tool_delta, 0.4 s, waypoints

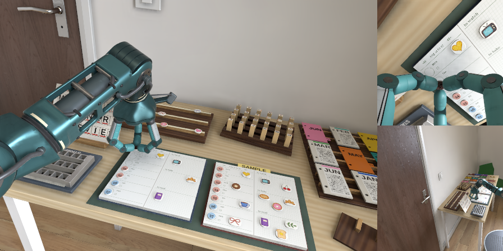R -95 378 502, 0 100 1, 6 1 -100, 10, tips 0 -13 136, 12 7 136, -12 7 136. Base. Camera 410, 4 51 86, 100 -8 0

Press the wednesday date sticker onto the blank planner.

R484526504499500503490t500504498i494497495m506497496 B500500500
